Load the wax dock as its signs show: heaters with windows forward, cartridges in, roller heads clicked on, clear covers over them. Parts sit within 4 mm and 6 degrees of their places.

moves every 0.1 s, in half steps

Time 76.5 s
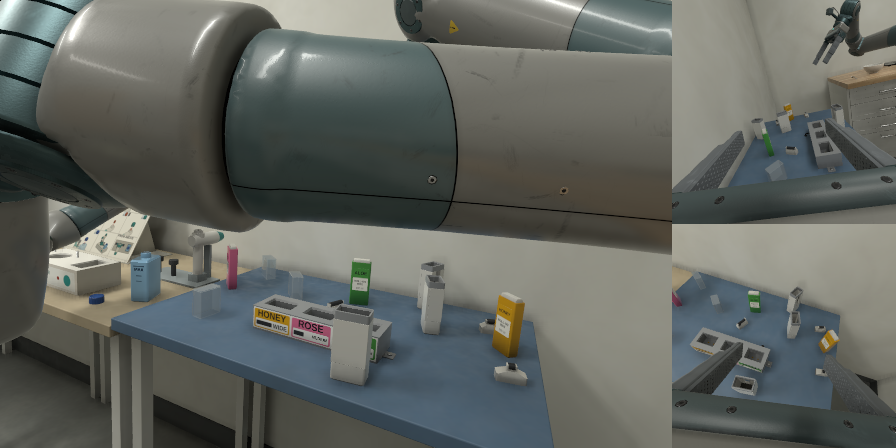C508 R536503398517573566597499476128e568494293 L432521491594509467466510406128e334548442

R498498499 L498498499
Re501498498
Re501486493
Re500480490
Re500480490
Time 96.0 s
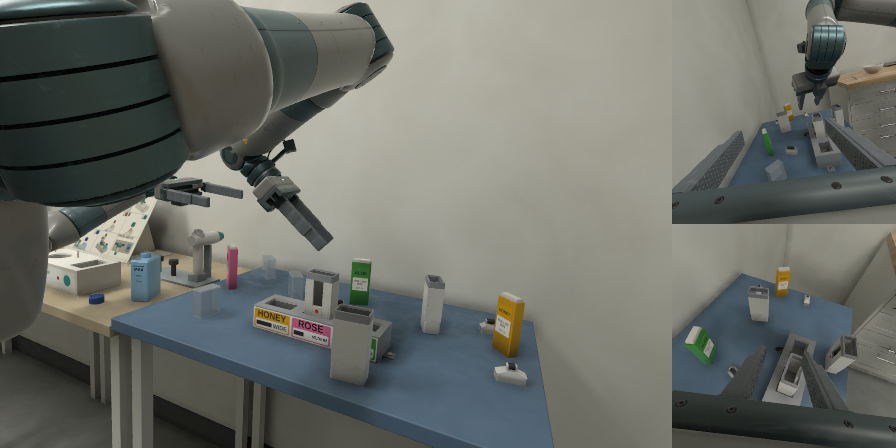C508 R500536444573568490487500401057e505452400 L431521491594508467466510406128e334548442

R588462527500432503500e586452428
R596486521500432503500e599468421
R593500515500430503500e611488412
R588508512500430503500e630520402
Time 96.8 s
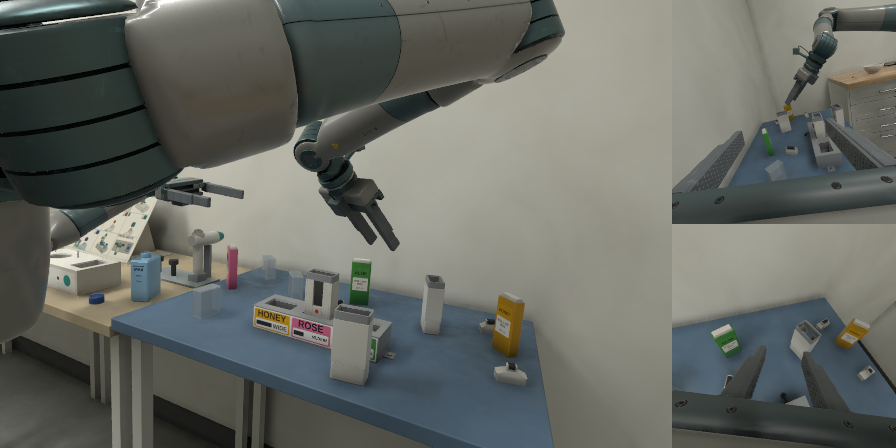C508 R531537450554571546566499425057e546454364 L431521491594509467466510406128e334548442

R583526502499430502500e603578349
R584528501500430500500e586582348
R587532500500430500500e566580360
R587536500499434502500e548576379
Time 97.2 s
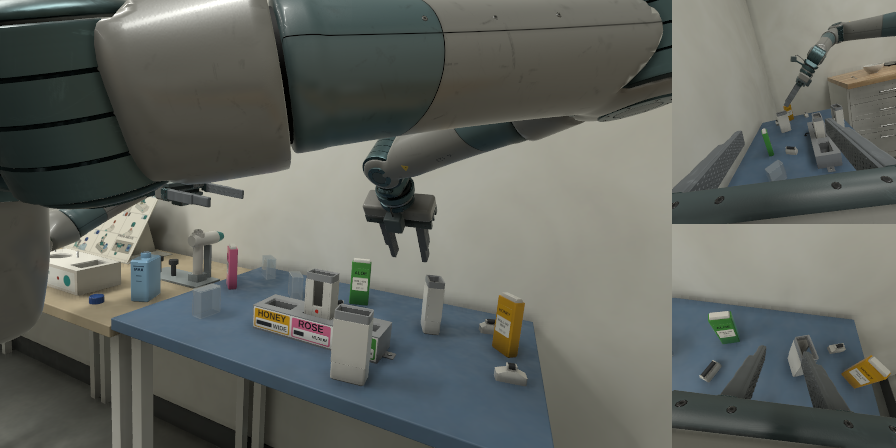C508 R545542450533572562589499454057e563468337 L431521491594509467466510406128e334548442

R585538499499440502500e532558403
R576536502502452501500e519548438
R562532503503466500500e509534469
R536520503501480498500e503520493
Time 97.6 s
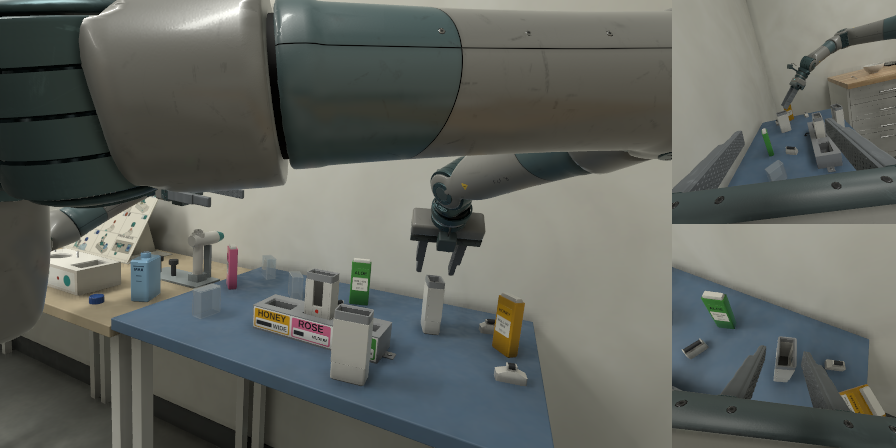C508 R559549450511572568599500484057e567477323 L432521491594509467466510406128e334548442

R514508501e502514501
Re501508506
hold
hold
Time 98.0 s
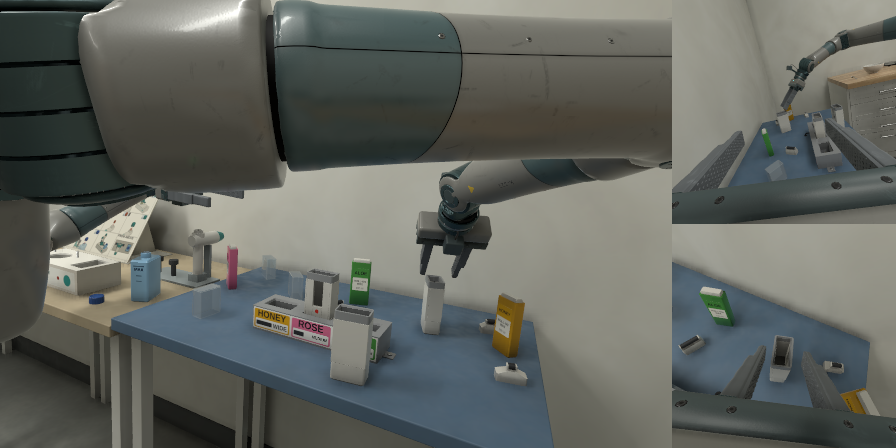C508 R561550451509572569599500488057e568479323 L432521491594509467466510406128e334548442

R498522516
R498546532502500501500
R497560539e492520558
R501552534e492516552
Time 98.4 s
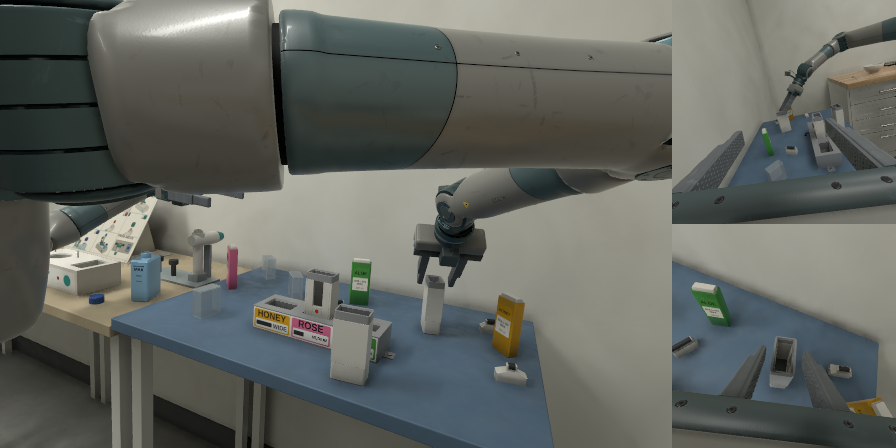C508 R561558456508572569599500488057e567481328 L432522491594509467466510406128e334548442

R500534523
R500520513
R499508504
R499502502500500500500
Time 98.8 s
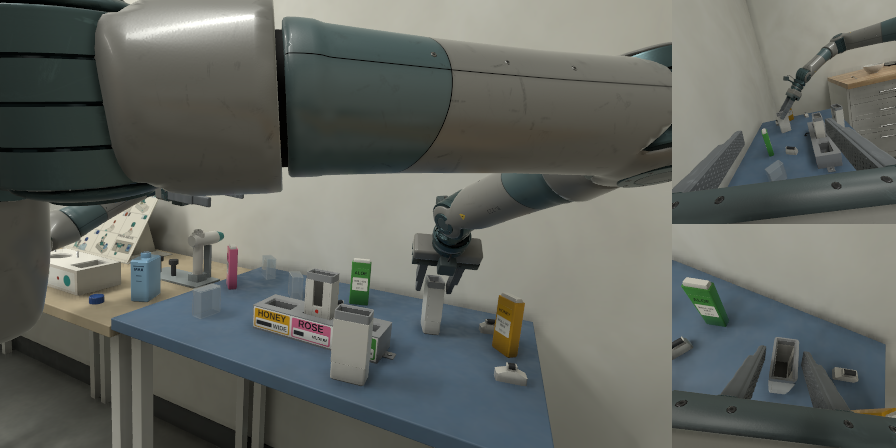C508 R561562459508572569599500488057e566483333 L432521491594509467466510406128e334548442

hold
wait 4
R496496499
R494496498
hold
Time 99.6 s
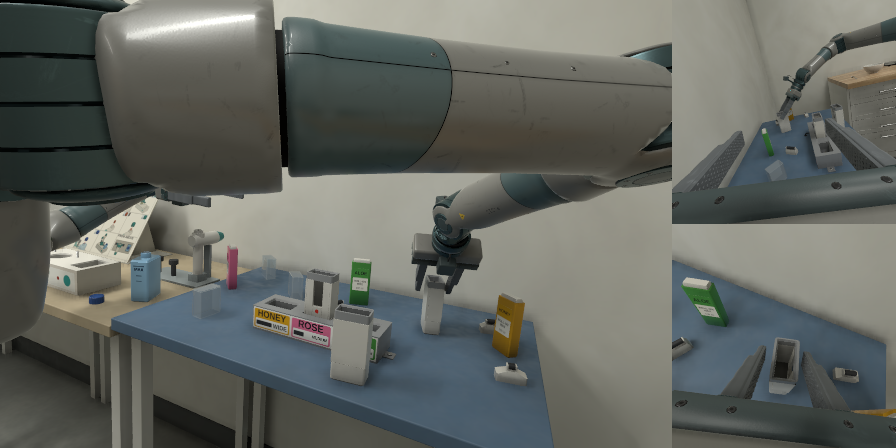C508 R561562459508572569599500488057e566483333 L432521491594509467466510406128e334548442

hold
hold
R498498499500500500469
hold
